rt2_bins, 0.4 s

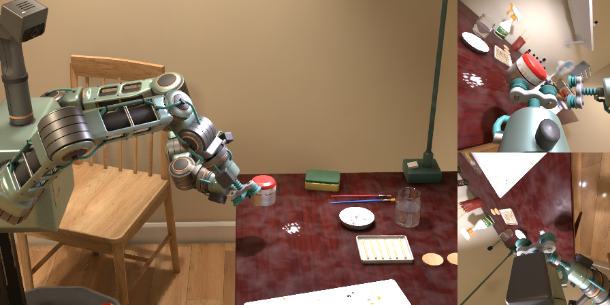R 636 -279 180, 58 -9 -81, -81 4 -59, 40. L 641 -189 138, 87 -50 -1, -40 -72 56, 0. Camera 639 -1799 1094, -2 88 -46, 100 1 -3

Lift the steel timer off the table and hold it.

0 114 105 135 129 118 130 0 128 128 132 128 128 128 255
